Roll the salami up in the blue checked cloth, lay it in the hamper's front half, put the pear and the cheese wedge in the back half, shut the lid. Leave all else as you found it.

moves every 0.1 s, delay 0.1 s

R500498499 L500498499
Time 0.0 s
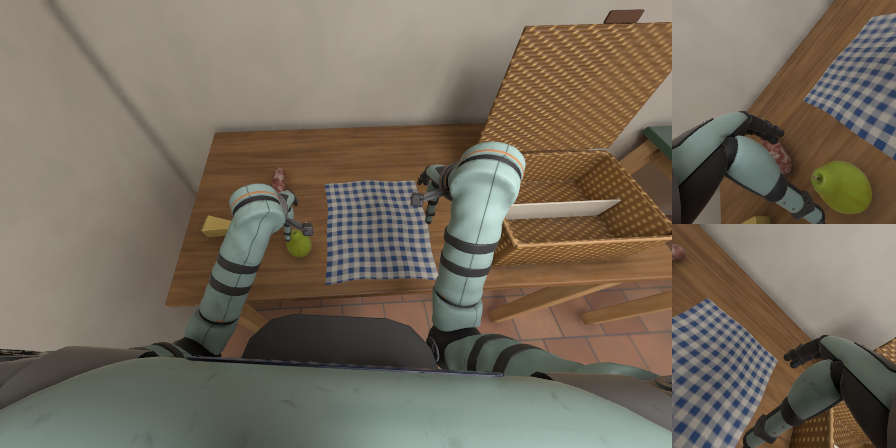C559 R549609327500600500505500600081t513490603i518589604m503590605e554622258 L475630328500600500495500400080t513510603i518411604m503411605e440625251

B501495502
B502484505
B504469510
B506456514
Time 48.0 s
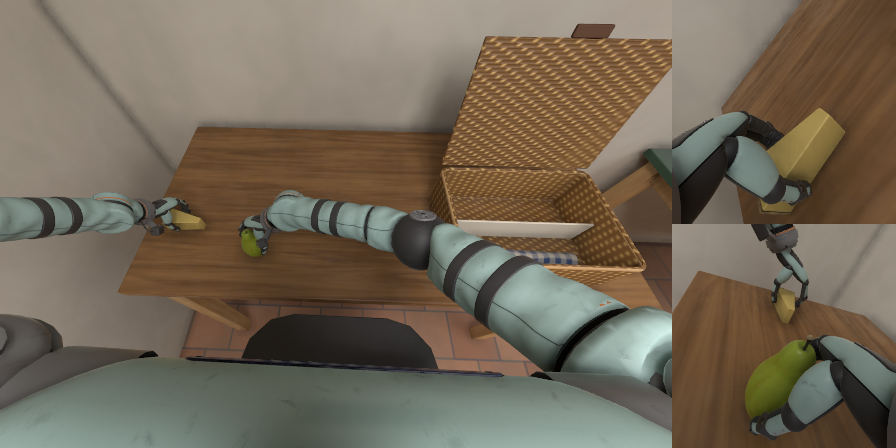C559 R446657325477593471421500562062t513501604i518575605m504576605e536591292 L388660345500600499481499402039t513488605i517437605m504435605e378559277

R502498499t500515500i499490500 Lt500494500i500502500m500501500
Rt501515500i499489500m500494500 Lt500489498i500505499m500502499
Ri499488500 Lt500486498i500507499m500504499
Lt500488498
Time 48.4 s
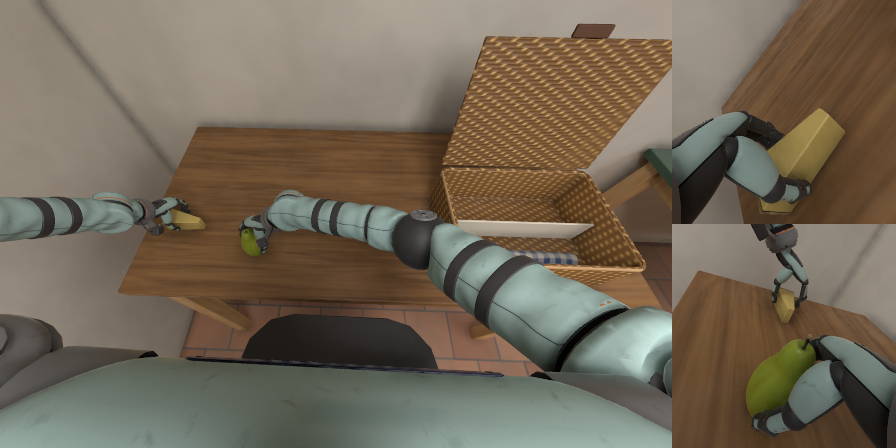C559 R446657325477593471421500562058t513504604i518574605m504576605e536590293 L388660345500600499481499402037t513487605i518438605m503436605e378559277

Lt501487498i500509499m500507499
hold
Li499509498
R501498498
hold
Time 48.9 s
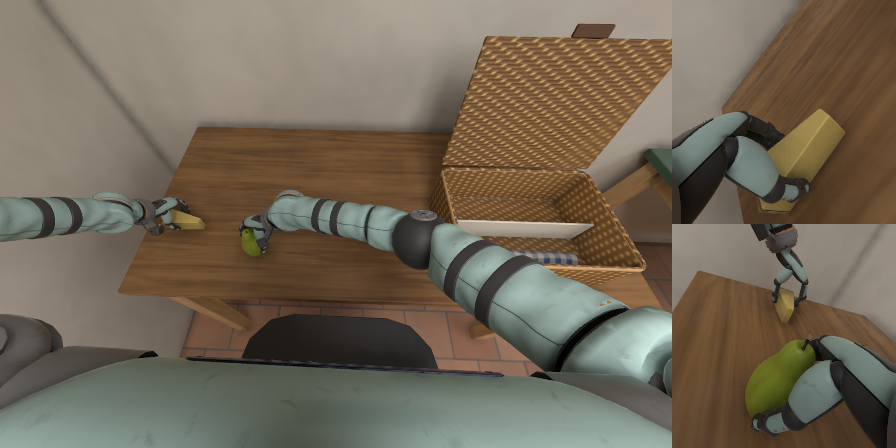C559 R446657325477593471421500562058t513504605i518573605m504575605e536590292 L388660345500600499481499402034t513486604i518440605m503437605e378559276

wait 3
L502498499
hold
hold
R502486499e506492508 L503485498
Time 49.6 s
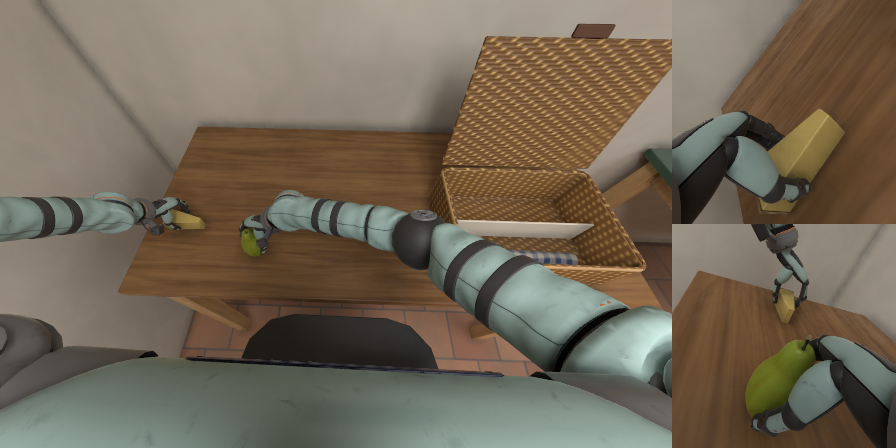C559 R446657325477593471421500562057t513504605i518573605m504575605e537590292 L389660345500600499481499402034t513486604i517440605m503438605e378559277

R507475500500501501500e517486517 L508474498
R526472503500505501500e537486521 L527472500500501500500
R545473507500509500500 L547473501500502500500
R556474509500512500500 L559474502500503500500
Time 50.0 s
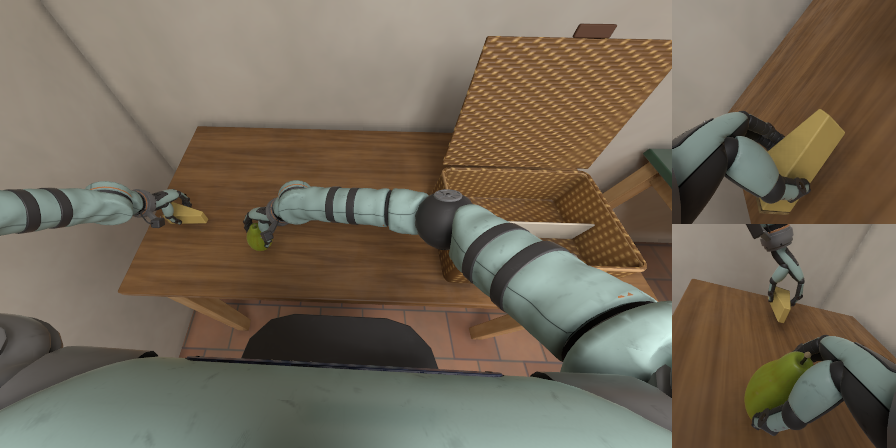C559 R454647326475593473425499566055t513505605i518572605m504574605e547586299 L397651345500600499480499402034t513486605i517440605m503438605e377555274

R561477510499513500500 L563477503500503500500
R562479511499513500500 L564479503500503500500
R561480511499513500500 L562479503500503500500
R560479511500513500500 L562479503e515506524
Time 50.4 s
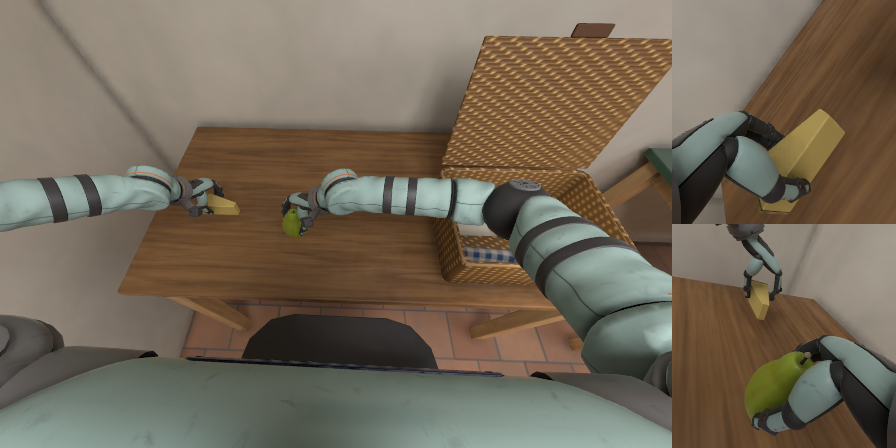C559 R478638331470593478439499579055t513505605i518572605m504574605e572583302 L423641347500600499476499403034t513486605i517440605m503438605e377557276

R561479511500513500500 L562479503500502499500e519505528
R562479511499513500500 L562479503500503500500
R562479510499513500500 L563478503500503500500
R562479511500514500500 L563479503501503499500
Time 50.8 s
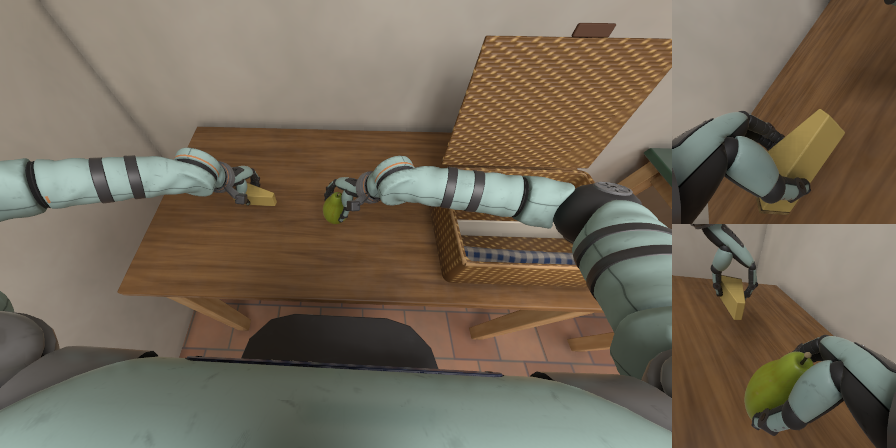C559 R505629337466593484456499590055t513505605i518572605m504574605e596578296 L450633349500600499472499404034t513486605i517440605m503438605e385560287

R561479511500514500500 L563479503501503499500
R561479511500513499500 L562478503500503500500e541501533
R561479511500513499500 L562479503500503500500e545497532
R561479511499513500500 L562479503500503500500
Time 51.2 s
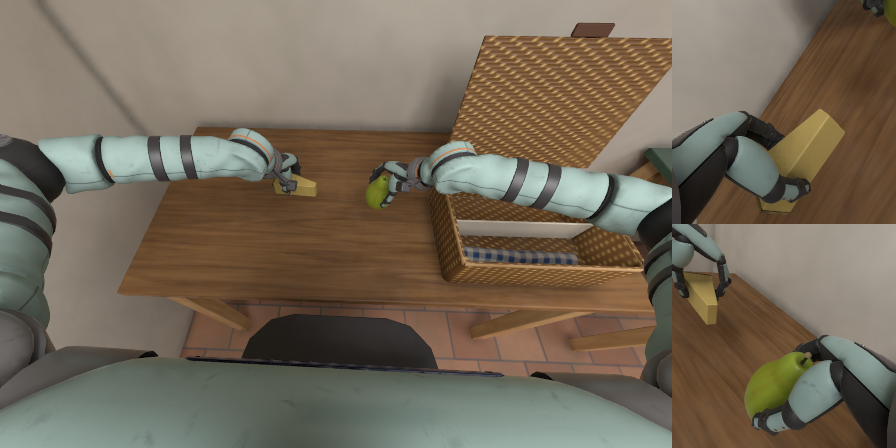C559 R531621342464593491476499597055t513505605i518572605m504574605e614570286 L477624351500600499468499405034t513486605i517440605m503438605e400562301

R560479511499513500500 L561479502500503500500
R559478511500513500500 L561478502
R558479510500513499500 L561478503501502499500
R557480510500513499500t500514499i500492499 L559479503501503499500
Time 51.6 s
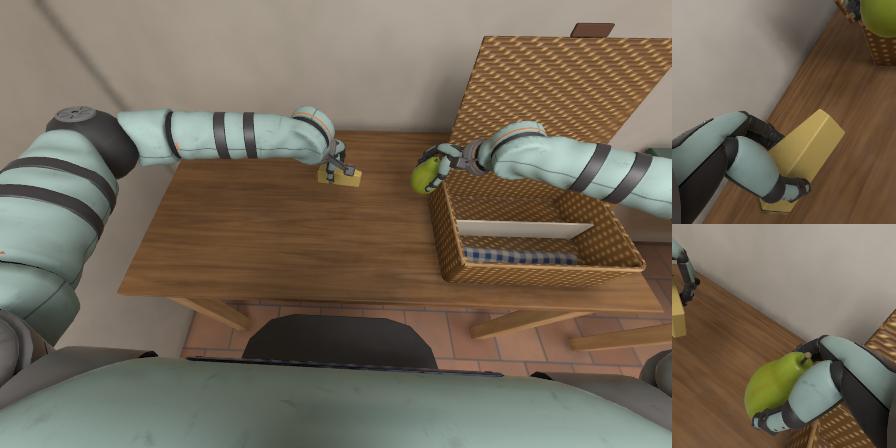C559 R557613348462593498495500600055t513505605i518572605m504574605e625558274 L505616353499600499465499406034t513486605i517440605m503438605e422560312

R552481509500512500500 L554481502500503499500
R539484507500509500500 L541485502
R526488504501506499500 L526489501501501499500
R512493502501504499500 L511493500
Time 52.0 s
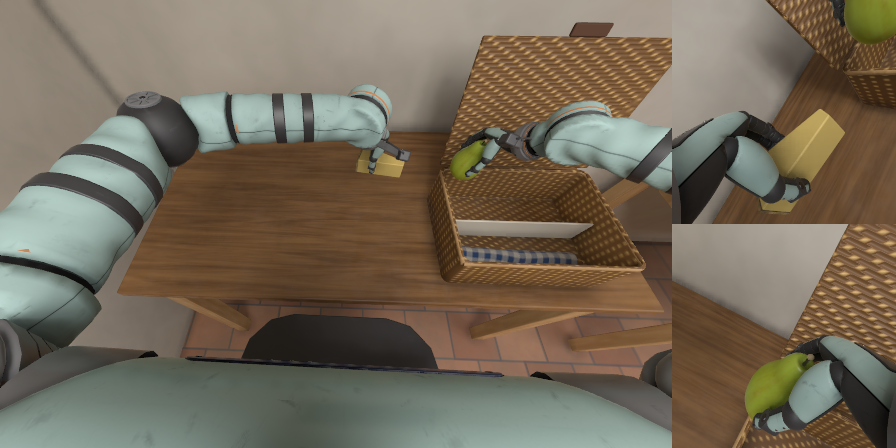C559 R578606352462593504511500599055t512505605i518572605m504574605e630550266 L526609355500600499462499408034t513486605i517440605m503438605e442558316

Re499497502
hold
L498498499t500486498i500507499
hold
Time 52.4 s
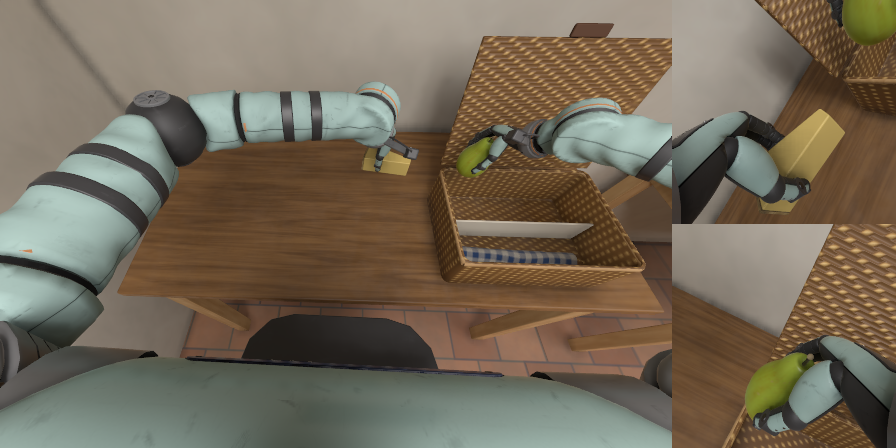C559 R580605353463593505514500599055t512505605i518572605m504574605e631548265 L528609355500600499462500408034t513486605i517440605m503438605e446558316

hold
R499498498 L498498499
R498498498 L497499499
R497498498
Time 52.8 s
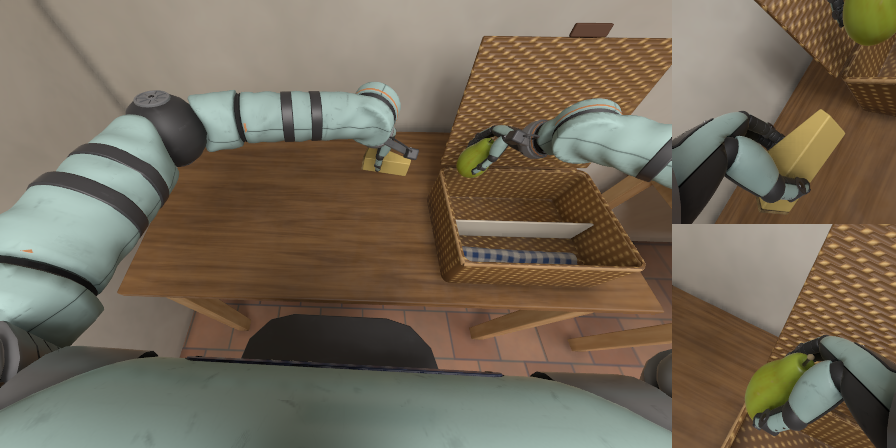C559 R580606352463593505514500599055t512505605i518572605m504574605e631548265 L528609355500600500462500408034t513485605i518440605m503437606e446558316

L497498499
hold
hold
Rt502513499i499491500 B500496498
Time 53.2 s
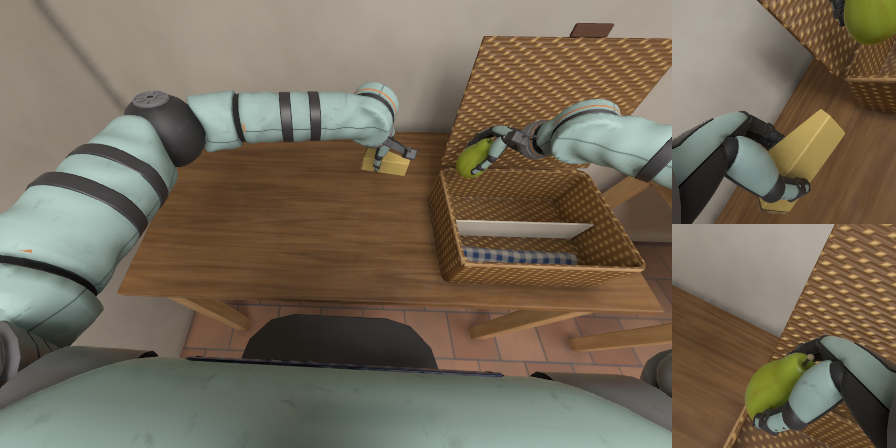C559 R580606352463593505513500599055t512505605i518572605m504574605e631548265 L528609355500600499462500408034t513485605i518440605m503437606e445558316

B500486493
L501498498500500501500 B500473487
B499461480
B499451475
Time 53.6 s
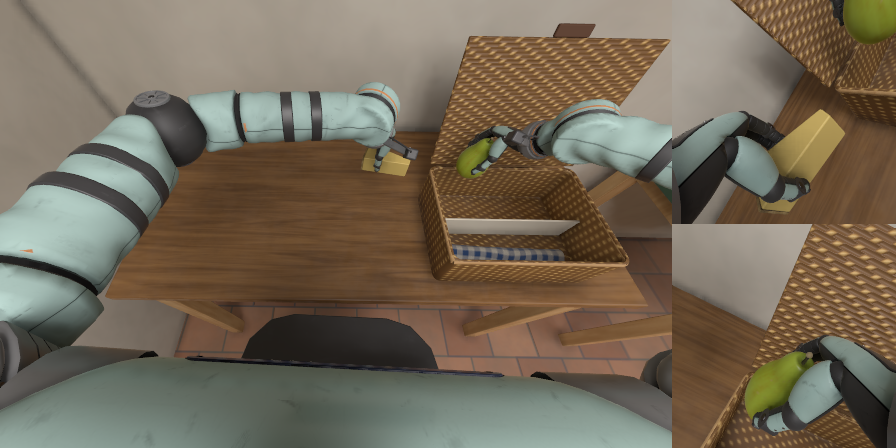C559 R581605352464593505514500599055t513505604i517572605m504574605e632548265 L529609355500600499462500408034t513485605i518440605m503437606e447558315

B499445472
B499443472
B498446473
B498453476
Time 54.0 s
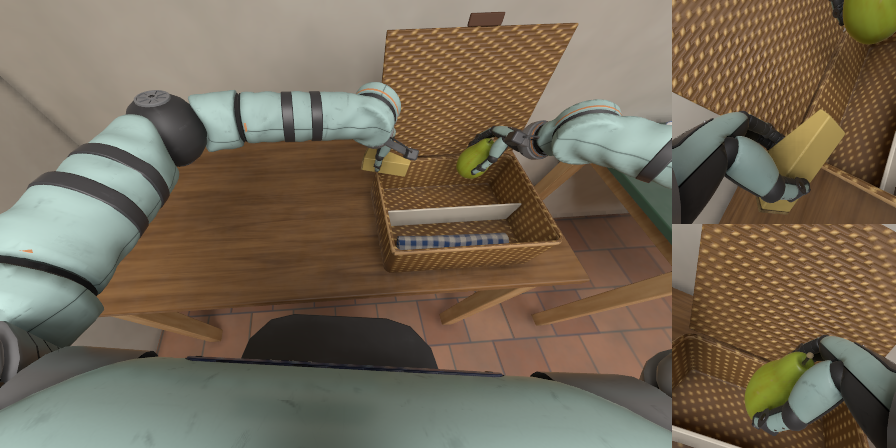C559 R579606352462592505513500599055t513505604i517572605m504574605e626548266 L527609355499600499462499408034t513485605i518440605m503437606e440557315

B499463481
B500475487
B500489494
hold
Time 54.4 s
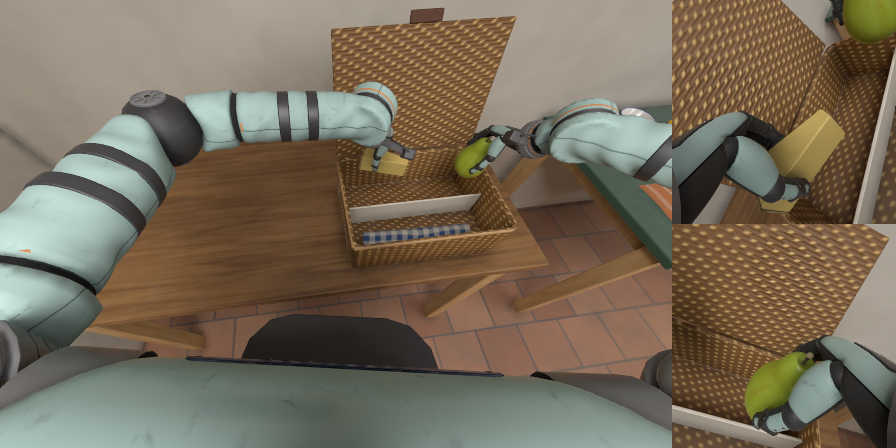C559 R578606352462592506513499599055t513505604i517572605m503574605e627548266 L526609355499600500462499408034t513485605i518440605m503437606e441557316

hold
hold
hold
hold
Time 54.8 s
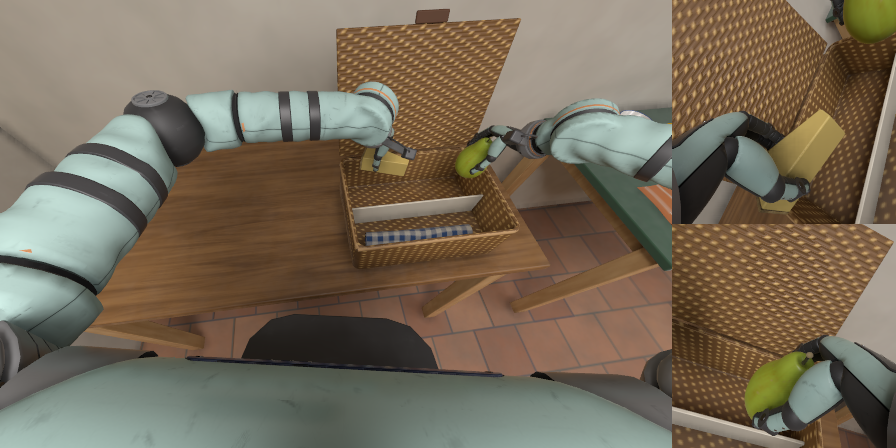C559 R580605352463593505513500599055t513505604i517572605m503574605e632548265 L528609355500600499462499408034t513485605i518440605m503437606e447557316

hold
hold
hold
hold
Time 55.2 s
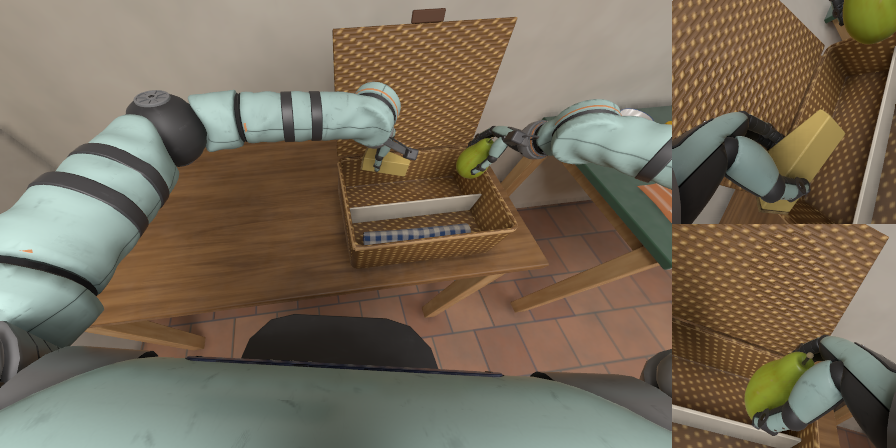C559 R579606352463593505514500599055t513505604i517572605m503574605e630548265 L527609355499600499462499408034t513485605i518440605m503437606e445557316

R497510511 L497513505
R499526523t500513499i500491500 L499529511
R500540530 L499544515500500499500
R500549532500500499500 L499553515
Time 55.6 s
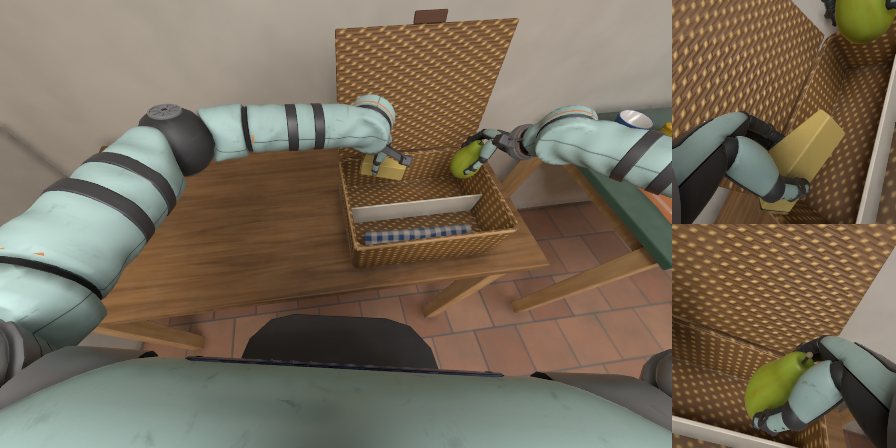C559 R580614359463593505513500599055t513505604i518572605m504574605e629553270 L528618359500600499462499408034t513485605i518440605m503437606e448562316

R499556527 L498558511
R498558518 L498558507
R498555509 L498553502e520526486
R499551502 L498546499e520522486
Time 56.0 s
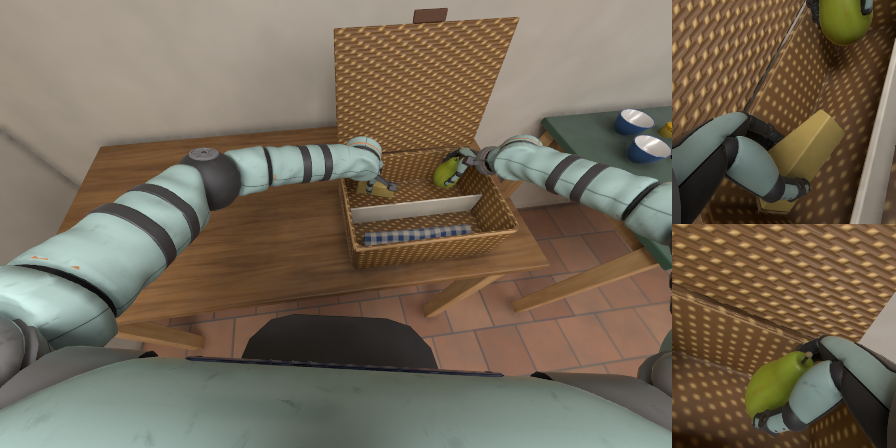C559 R579639369463593504513501599055t512505604i518572605m504574605e619569279 L527644363500600498462498408034t513485605i518440605m503437606e453576310

R499538499 L499534498e518517488
R499524499 L499522498
R500511499 L498509499
hold
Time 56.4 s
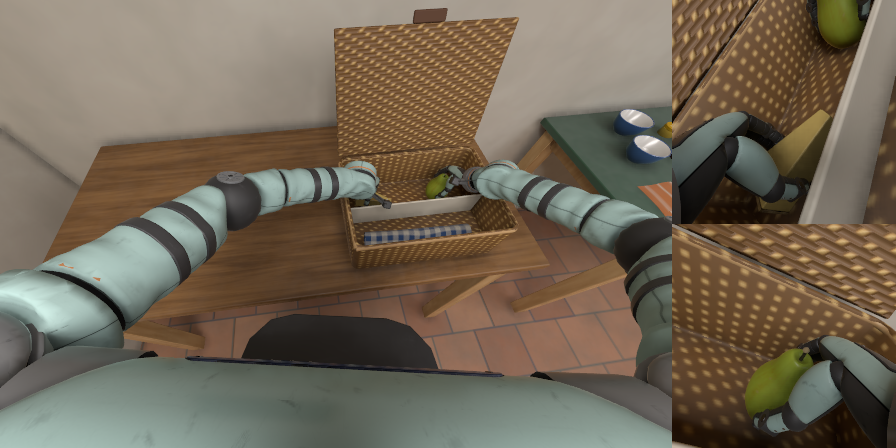C559 R579654371463593505513500599055t514505604i518572605m504574605e612579282 L527658363500600499461499408034t513485605i518440605m503437606e460583306

hold
hold
Rt497513500
L500498499
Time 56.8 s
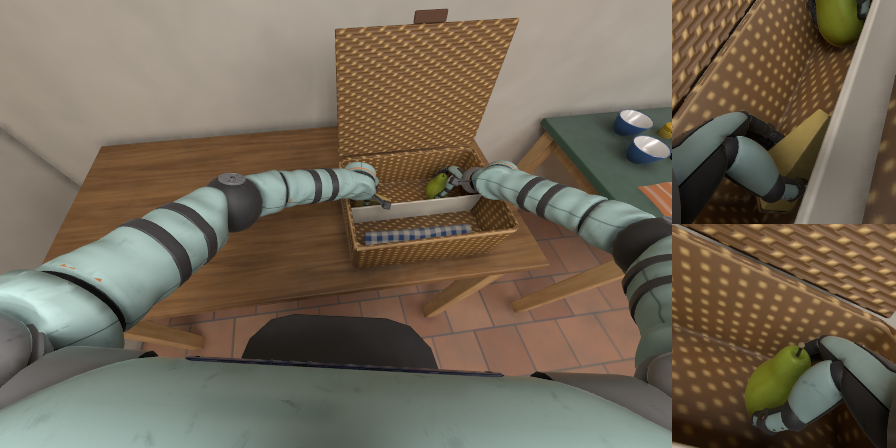C559 R580654371463593505513500599055t515505604i518572605m504574605e612580283 L527658364500600499462499408034t513485605i518440605m503437606e461584305

R499502498t498507500i500495500m500498500 L500499499t500493499i500504499m501503499
Rt500500499i500501500m500501500 Lt499500500i500501500m500501500
Rt500499500 Lt500501500i500499500m500499500
Rt500498500i500501500m500501500 L499498499t500501500i500498500m500498500
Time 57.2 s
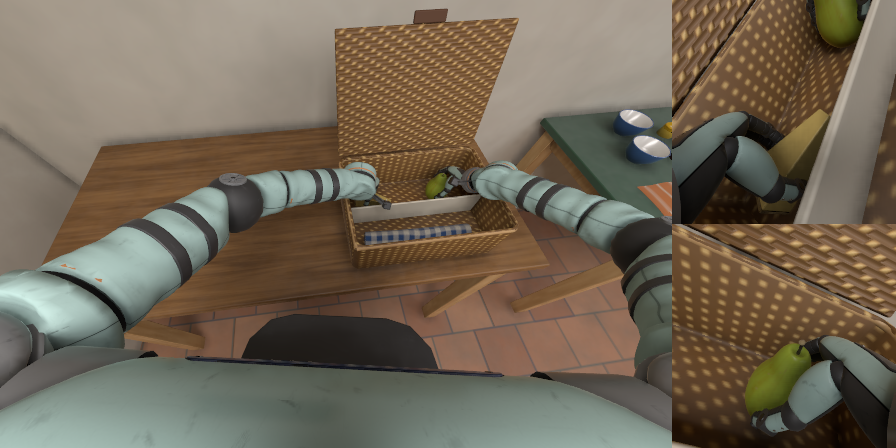C559 R580654371463593505513500599058t515504604i518574605m504576605e611580283 L527658364500600499462499408036t512487605i518439605m503437606e461584305

Rt500498500i500501500m500502500 Lt500501500i500497500m500497500
Rt500498500i500502500m500503500 Lt500502500i500497500m500497500
Rt499492500i499508500m500508500 Lt500507500i500491500m500493500
Rt498491500i499510500m500508500 Lt500506500
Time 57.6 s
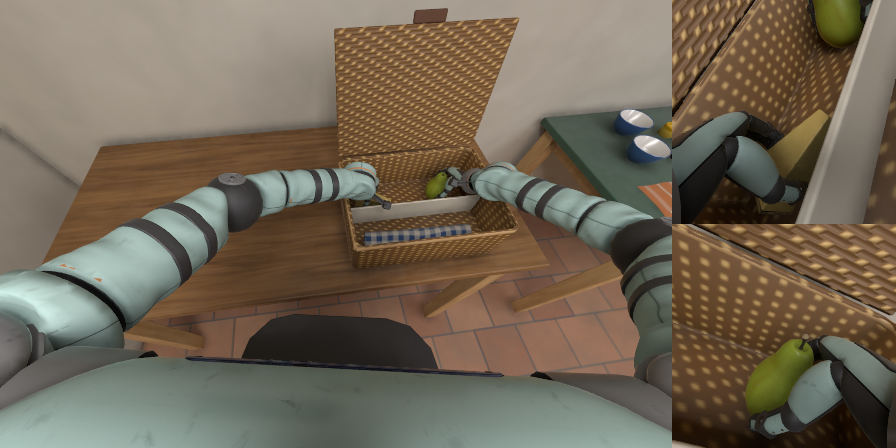C559 R579655371463593505513500599064t515501604i518577605m504578605e611580282 L527658363500600499462499408042t512489605i518436606m503433606e460584305

R499497499t498494500i499507500m500505500 Lt500503500
Ri500501500
hold
hold
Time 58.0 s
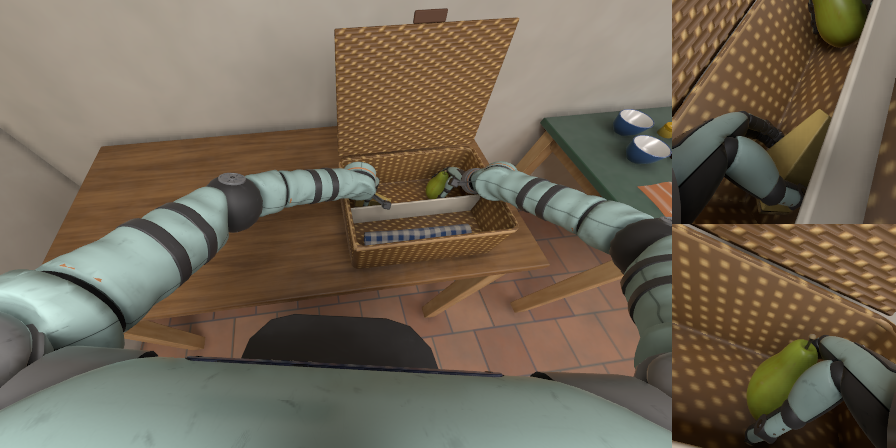C559 R580655371464593505513500599079t513494604i517585606m503585605e611580282 L527658363500600499462499408052t512494605i518429606m503428606e460584305

hold
hold
R499497498 L499497499
hold
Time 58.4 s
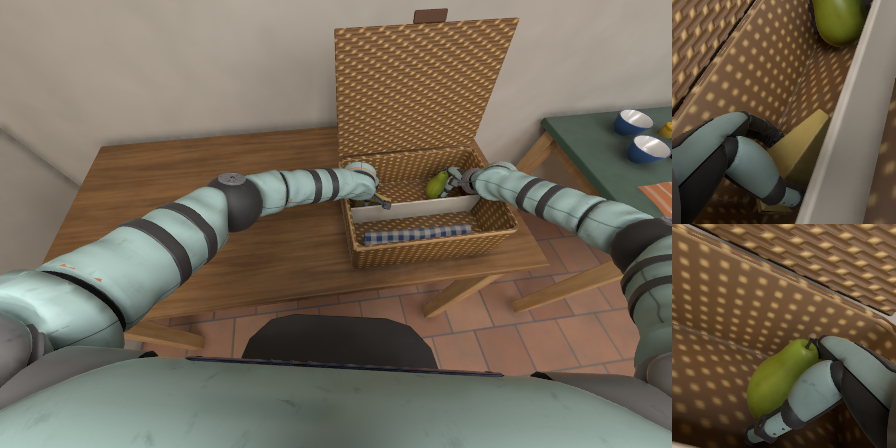C559 R580655371464593505513500599078t513494604i518585605m503585605e611580282 L527658363500600499462499408052t512493605i518428606m503428606e460584305

R499489499 L499488499
R499475499 L498472498
R502461496 L495456498500498497500
R509450493 L490443498500495493500e467475516
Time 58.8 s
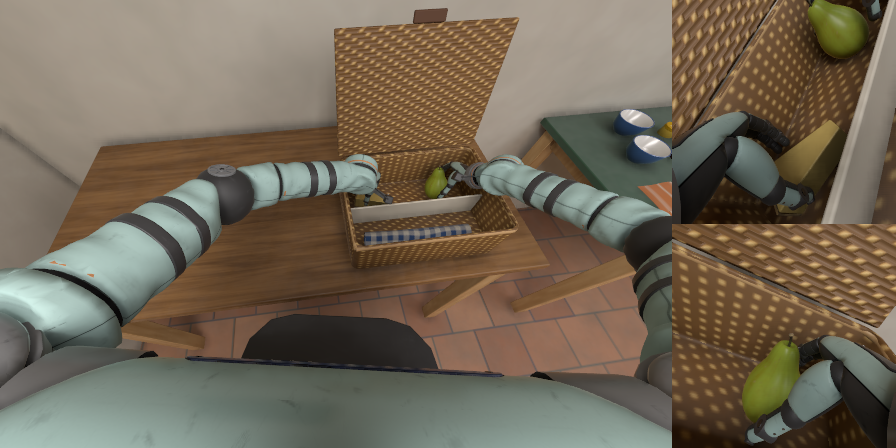C559 R580648371464593505513500599078t513494604i518585605m503585605e613577282 L527650363501600499462500408052t512493605i518428606m503428606e457581307

R518447489 L484440497501491487500e457478512
R528450485 L476447496501486480500
R536455481 L471459497501483476500
R541461479 L469471498501482475500
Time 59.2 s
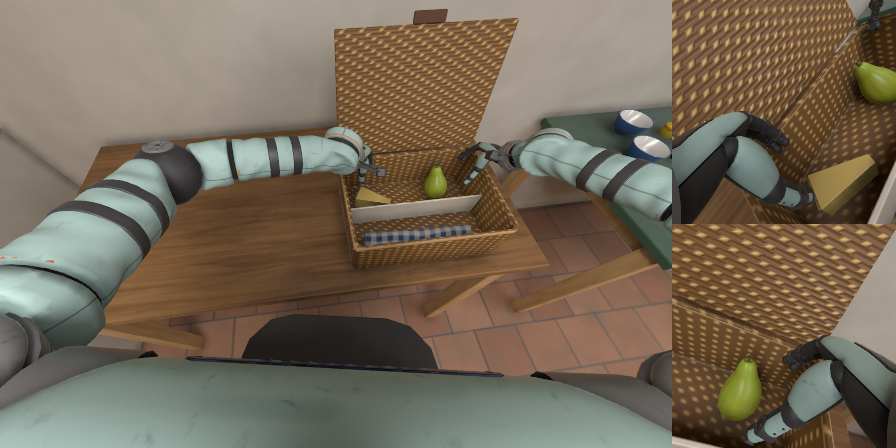C559 R590627366464593506514499599078t513494604i518585605m503585605e624564275 L520627363524597503479508403052t512493605i518428606m503428606e438574312

R546467478 L470479501501482474500
R549471478 L473482505502482474500
R548475478 L475482509502481474500
R546477478 L476482512502481473500
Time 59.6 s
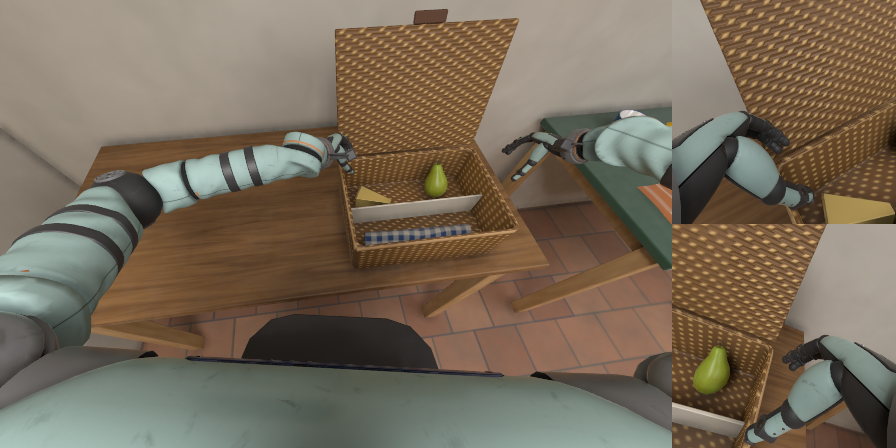C559 R611613357464593505513500599078t513494604i518585605m503585605e632553262 L509617365556581516510513401052t512493605i518428606m503428606e420582305

R538481481 L477483514502482473500e489524480
R527486487 L478483517502481474500e496523482
R515491492 L479483520502481474500
R505496496 L481484523502481474500
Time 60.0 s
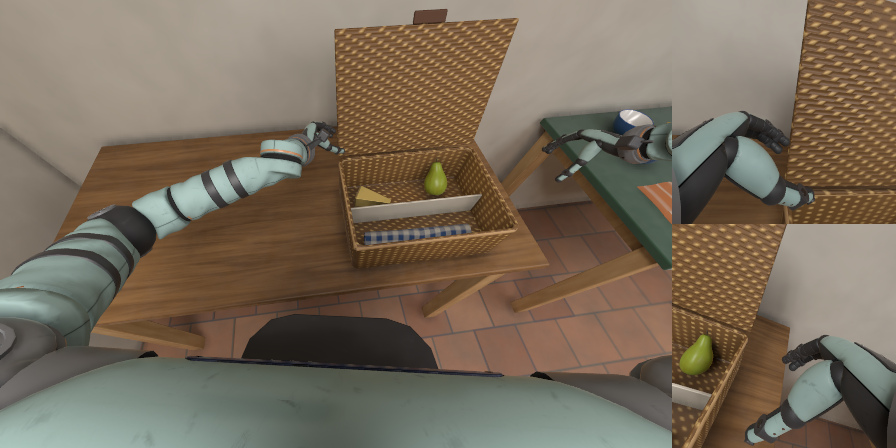C559 R626606350464593505513500599078t513494604i518585605m503585605e635549254 L501608373576554537541505409052t512493605i518428606m503428606e414592296

L483484524502482474500e522529484
L485483525502482475500e535532483
R499498499 L487486522502484479500e541529484
L490491515501488484500e537520487
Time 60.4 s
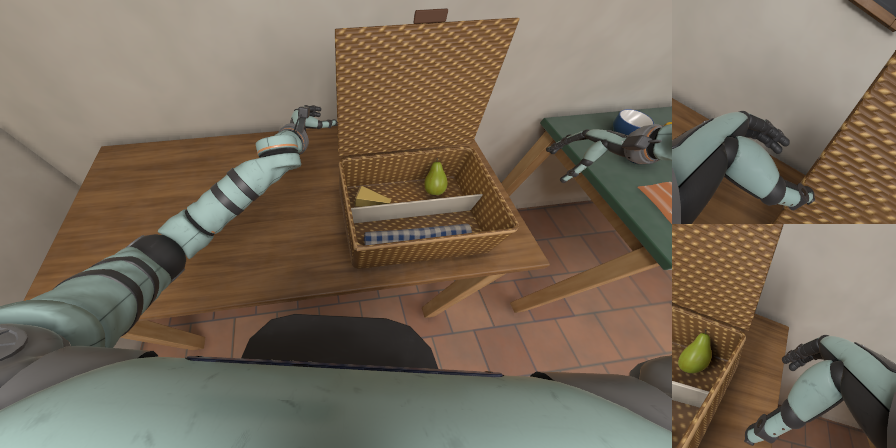C559 R627606350464593505513500599078t513494604i518585605m503585605e635548253 L494600384578523558562487423052t512493605i518428606m503428606e423604289

L494495509501492490500e525511492
L497498503e513505497
hold
hold
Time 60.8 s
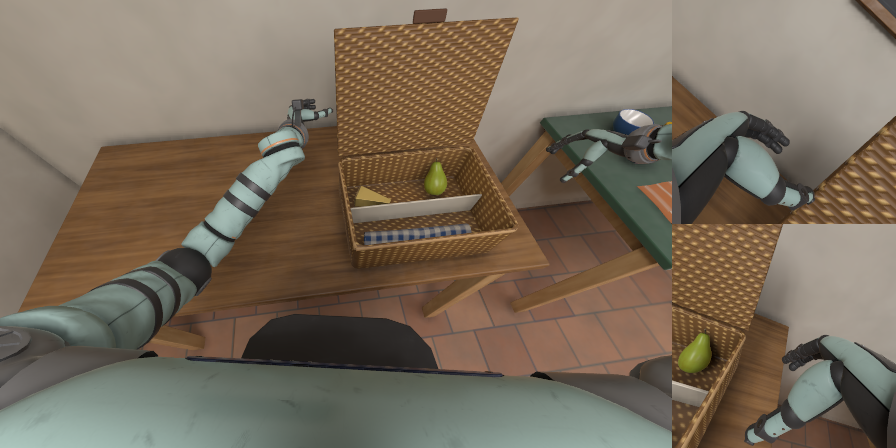C559 R627606350463593505513500599078t513494604i518585605m503585605e635548253 L492598388574514566567480428052t512493605i518428606m503428606e433609286

hold
hold
L513498500t500498500i500502500m500503500
L526498502t500496500i500504500m500505500
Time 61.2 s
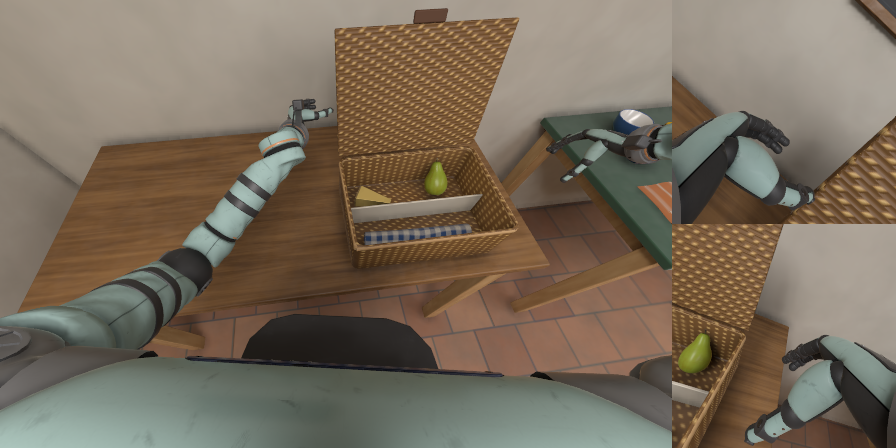C559 R627606350464593505513500599078t513494604i518585605m503585605e635548253 L493598388574514566567480428052t512493605i518428606m503428606e434609286

L531498503i500504500m500505500
L530498501501501501500t500497500i500504500m500504500e522494507
L520496493505504502500t500501500i500500499m500501500e505498502
L508494485510507504500t500496499i500503499m500502499
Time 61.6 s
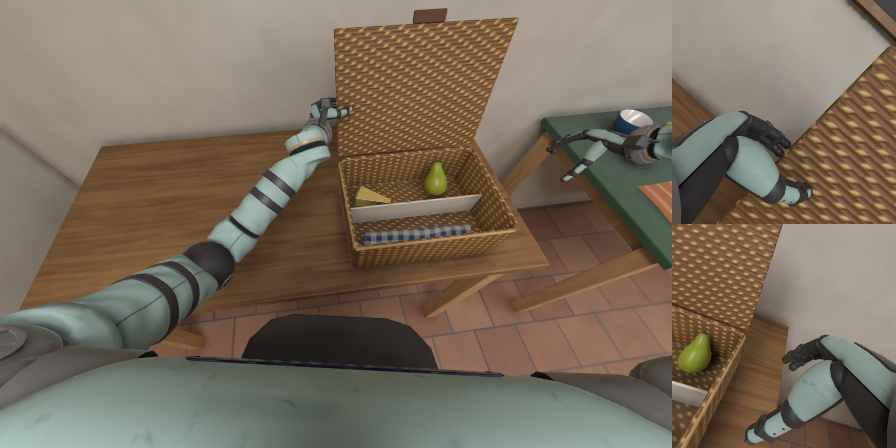C559 R627606350463593505513500599078t513494604i518585605m503585605e634548253 L506597389575513565566482427043t513490605i518433605m503434606e444608288

L501493479513509506500t500499500i500501500m500501500
L500494477514509506500t500498500m500502500
L500495477514510507500t501495499i500505500m500503499
L501496478513510509500t500499500i500501500m500499500
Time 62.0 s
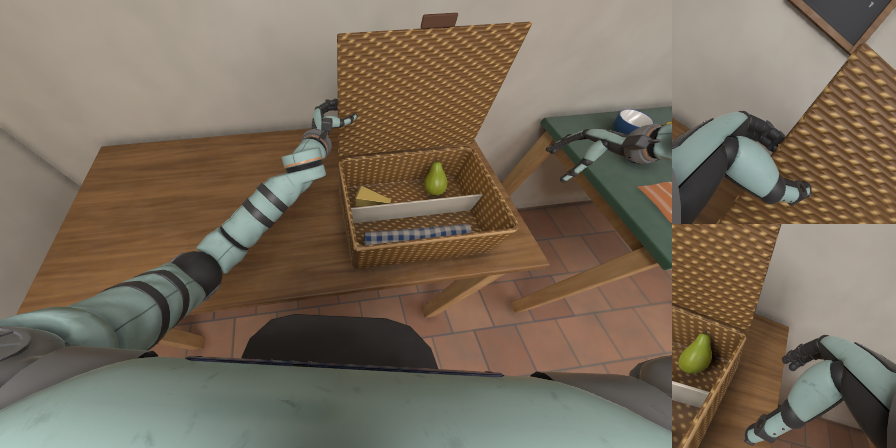C559 R627606350464593505513500599078t513494604i518585605m503585605e635548253 L508595380582509557557503418041t513488605i518434605m504435605e438611285

L501498478512509509500m500499500e478500495
L501499477512509510500
L500501476511509511500
L500502475511509511500
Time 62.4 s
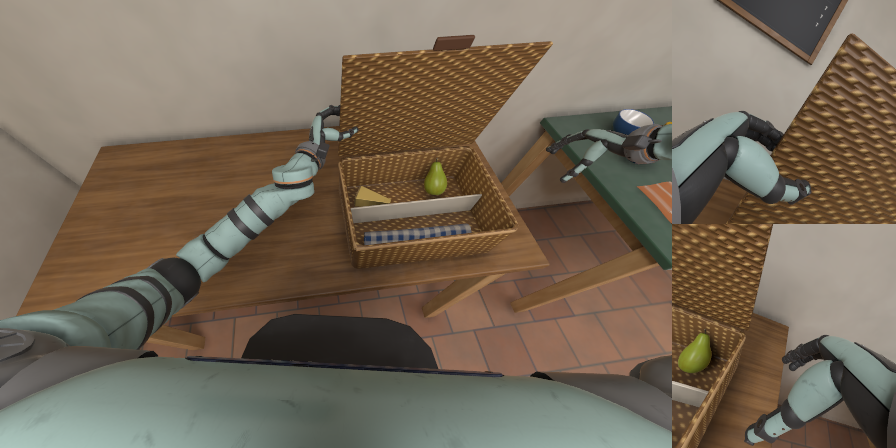C559 R627606350463593505513500599078t513494604i518585605m503585605e635548253 L509595370587513547543526413040t513487605i518435605m503435605e428611282

L502504473511508512500
L502507471511507512500
L502510470511506513500e485501490
R499498499 L503512468510505514500e484499492
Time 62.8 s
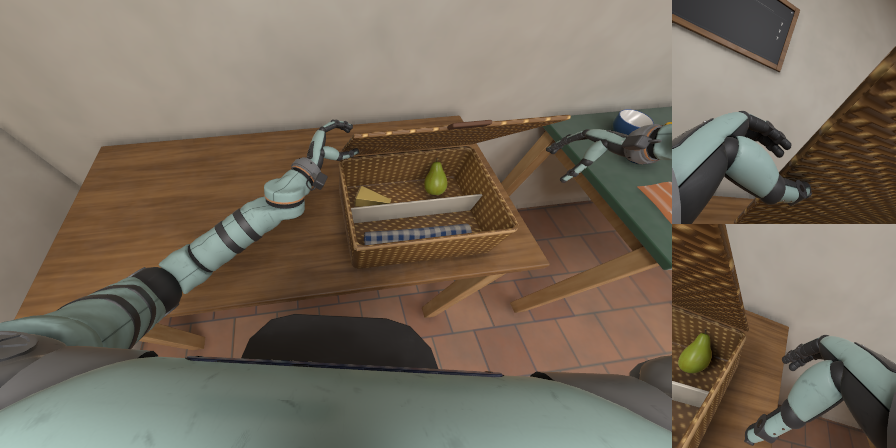C559 R627606350464593505513500599078t513494604i518585605m503585605e635548253 L510599358589522540526547416041t512488605i518435605m503435605e421612278

L504515466507503515500t501498500e484498492
L504518465505502515500e485497493
L503520467504501515500e488497494
L502521471502500514500t501497500e492499495
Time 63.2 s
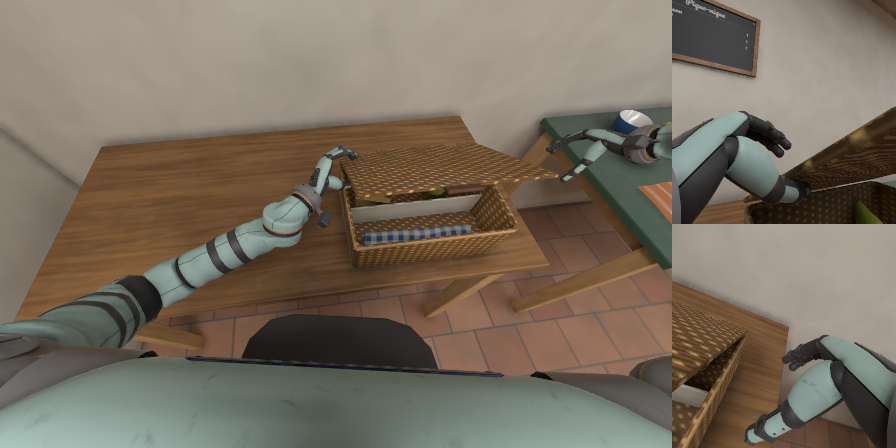C559 R627606350464593505513500599078t513494604i518585605m503585605e635548253 L512607344584538540510560421040t512488605i518435605m503435605e414612274

L502519477501499512500e495500497
L502516482500499510500e497500499
L502515486500500509500e499500500
L501515488500500508500e500500499
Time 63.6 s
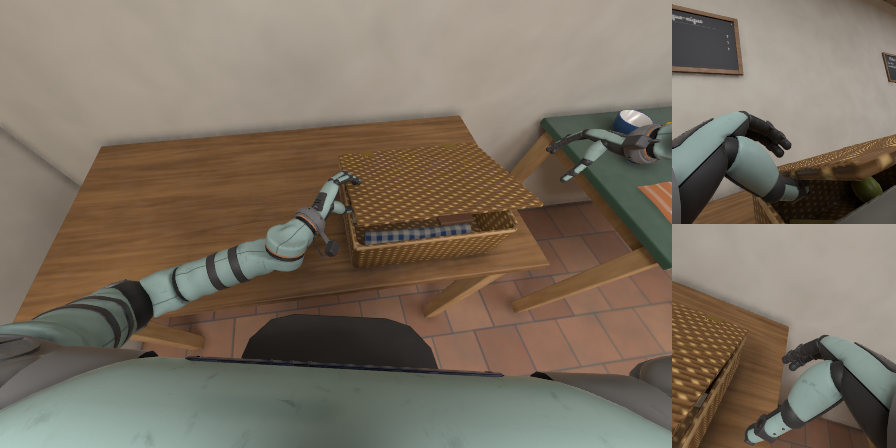C559 R627606350464593505513500599078t513494604i518585605m503585605e635548254 L513616334575551541501562422039t512486605i518435605m503435605e411612271

L499515491499499505500t501499499e500502496
L497514493499499503500
L492510495
L488506497t501500500
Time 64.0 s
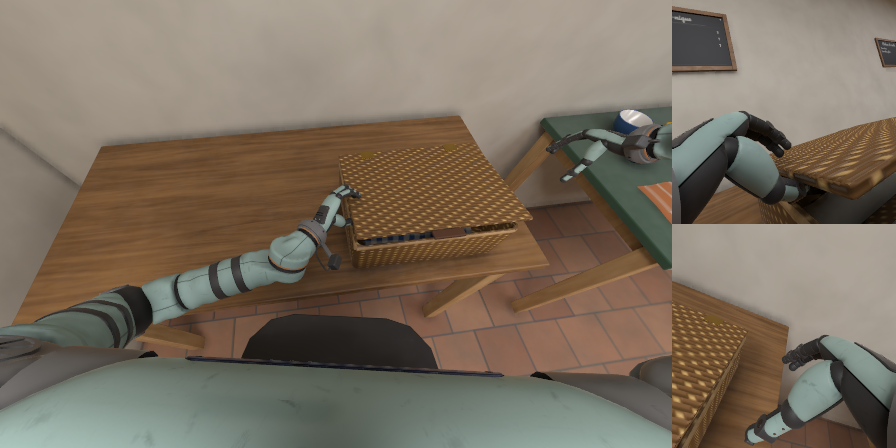C559 R627606350464593505513500599078t513494604i518585605m503585605e635548253 L513624331571557542497562421038t513486604i518435605m503435605e411613269

L483503497t501500500
L479500496
L474495494e477489492
L469489491t500501501
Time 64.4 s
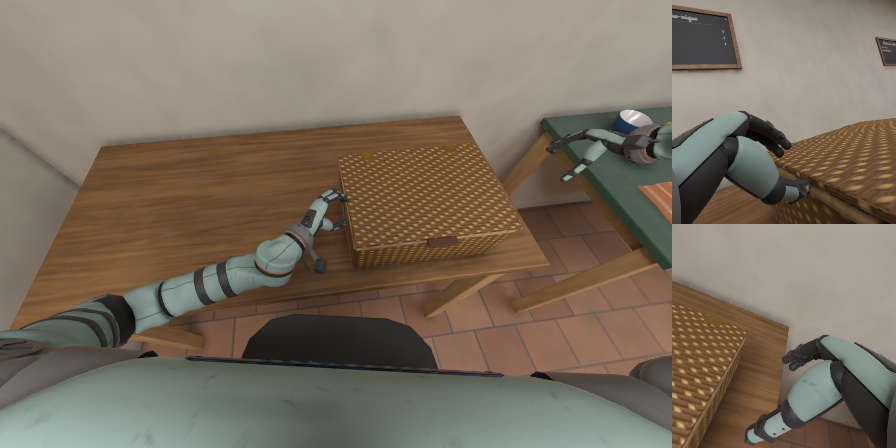C559 R627606350464593505513500599078t513494604i518585605m503585605e635548254 L505625330571557542497561421039t513486604i518435605m503435605e406612265

L469477487
L473468483
L480470484e476480497
L486477488
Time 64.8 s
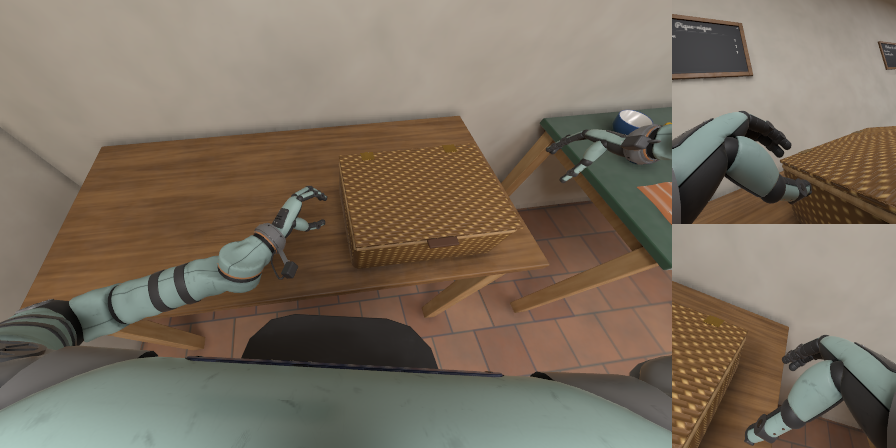C559 R627606350464593505513500599078t513494604i518585605m503585605e635548254 L493615324571557542497561421040t513487605i518435605m503435605e393604261

L493487494
hold
hold
hold
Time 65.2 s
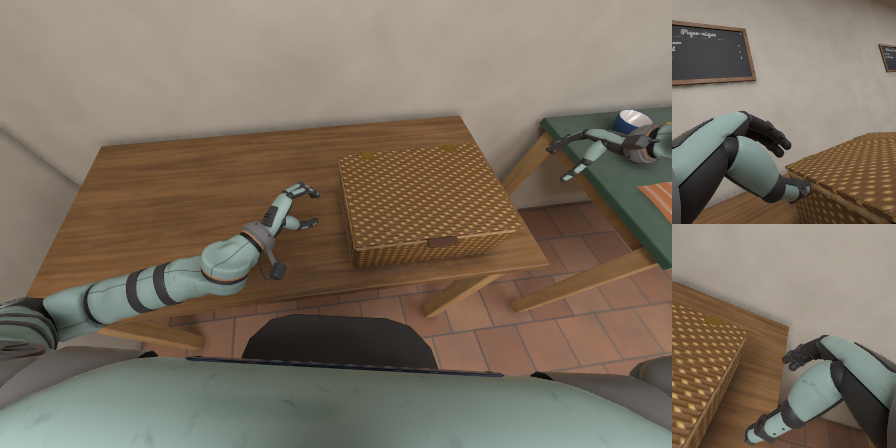C559 R627606350464593505513500599078t513494604i518585605m503585605e635548254 L490610322571557542497561421040t513487605i518435605m503435605e389599261

hold
hold
hold
hold
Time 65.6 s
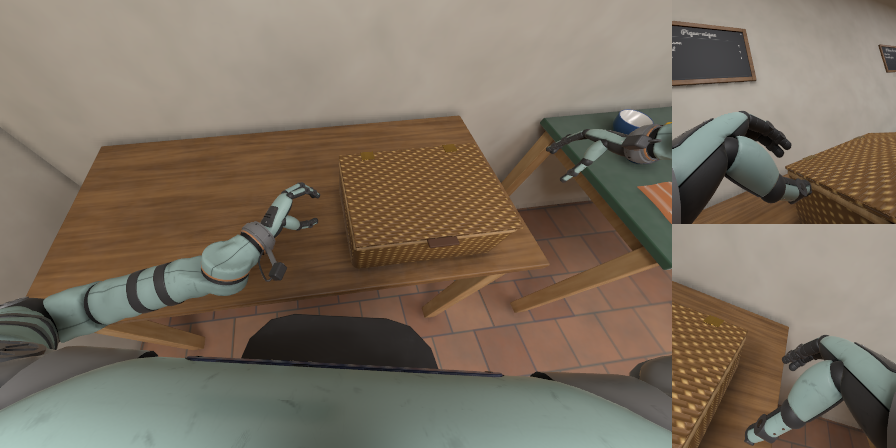C559 R627606350464593505513500599078t513494604i518585605m503585605e635548254 L490610322571557542497561421040t513487605i518435605m503435605e389599261

hold
hold
